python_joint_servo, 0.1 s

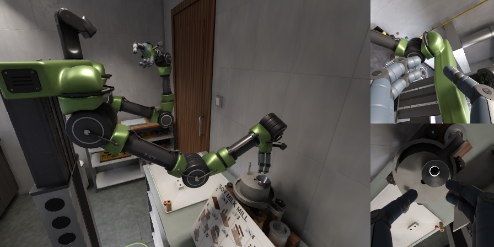R joints 11 50 73 34 -102 128, 728 -293 333, -2 -4 -100, -58 -81 4, 43, tips 0 -32 145, 12 28 147, -12 28 147. L joints 0 57 127 142 -64 148, 280 43 808, -51 -84 -19, -55 14 82, 34, tips 0 26 145, 12 -25 147, -12 -25 147. Torso joints 679. Base. Camera 155 -781 805, 35 86 -36, 92 -38 -1
right.servo_j([0.195, 0.867, 1.279, 0.601, -1.787, 2.233])
right.gripper.move(0.043)
right.move_thumb(0.000, -0.032, 0.145)
right.move_index(0.012, 0.028, 0.147)
right.move_middle(-0.012, 0.028, 0.147)
left.servo_j([0.001, 1.001, 2.221, 2.484, -1.118, 2.579])
left.gripper.move(0.034)
left.move_thumb(0.000, 0.026, 0.145)
left.move_index(0.012, -0.025, 0.147)
left.move_middle(-0.012, -0.025, 0.147)
torso.move(0.679)
base.move(0.000, 0.000, 0.000)

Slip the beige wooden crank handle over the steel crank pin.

right.servo_j([0.126, 0.821, 1.466, 0.612, -1.880, 2.338])
right.gripper.move(0.040)
right.move_thumb(0.000, -0.031, 0.145)
right.move_index(0.012, 0.027, 0.147)
right.move_middle(-0.012, 0.026, 0.147)
